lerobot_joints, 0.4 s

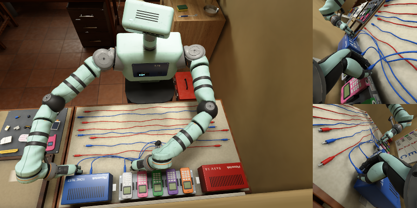R joints 67 63 -44 53 150 -111 -54, 573 -376 52, 2 0 -100, -3 100 0, 9, tips 14 28 104, 21 50 105, 4 49 105. L joints 94 24 -74 61 126 -64 -21, 574 -84 53, 1 0 -100, -7 100 0, 9, tips 13 -28 105, 20 -49 106, 5 -50 105. Torso joints 200. Base. Camera 725 -45 892, -51 7 -86, 8 100 4
{"right_j1.pos": 67.5, "right_j2.pos": 63.2, "right_j3.pos": -44.3, "right_j4.pos": 53.2, "right_j5.pos": 150.0, "right_j6.pos": -110.9, "right_j7.pos": -54.0, "right_grip.pos": 11, "right_thumb_x.pos": 13.8, "right_thumb_y.pos": 27.5, "right_thumb_z.pos": 104.2, "right_index_x.pos": 20.6, "right_index_y.pos": 49.9, "right_index_z.pos": 105.5, "right_middle_x.pos": 4.2, "right_middle_y.pos": 48.9, "right_middle_z.pos": 105.0, "left_j1.pos": 93.8, "left_j2.pos": 23.9, "left_j3.pos": -74.0, "left_j4.pos": 60.5, "left_j5.pos": 125.7, "left_j6.pos": -64.2, "left_j7.pos": -21.2, "left_grip.pos": 12, "left_thumb_x.pos": 13.3, "left_thumb_y.pos": -27.6, "left_thumb_z.pos": 104.5, "left_index_x.pos": 20.1, "left_index_y.pos": -49.0, "left_index_z.pos": 106.1, "left_middle_x.pos": 5.3, "left_middle_y.pos": -50.0, "left_middle_z.pos": 105.0, "t1.pos": 200.0, "forward.pos": 0.0, "left.pos": 0.0, "turn_left.pos": 0.0}

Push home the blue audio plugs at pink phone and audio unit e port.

{"right_j1.pos": 53.2, "right_j2.pos": 71.7, "right_j3.pos": -34.3, "right_j4.pos": 73.5, "right_j5.pos": 140.8, "right_j6.pos": -90.0, "right_j7.pos": -64.7, "right_grip.pos": 18, "right_thumb_x.pos": 13.8, "right_thumb_y.pos": 25.9, "right_thumb_z.pos": 103.8, "right_index_x.pos": 20.6, "right_index_y.pos": 52.7, "right_index_z.pos": 105.3, "right_middle_x.pos": 4.2, "right_middle_y.pos": 52.3, "right_middle_z.pos": 104.9, "left_j1.pos": 96.3, "left_j2.pos": 30.8, "left_j3.pos": -81.7, "left_j4.pos": 78.7, "left_j5.pos": 104.8, "left_j6.pos": -47.6, "left_j7.pos": -13.1, "left_grip.pos": 21, "left_thumb_x.pos": 13.2, "left_thumb_y.pos": -24.5, "left_thumb_z.pos": 104.5, "left_index_x.pos": 20.1, "left_index_y.pos": -54.6, "left_index_z.pos": 105.6, "left_middle_x.pos": 5.3, "left_middle_y.pos": -53.5, "left_middle_z.pos": 105.0, "t1.pos": 199.9, "forward.pos": -0.1, "left.pos": 0.0, "turn_left.pos": 0.0}
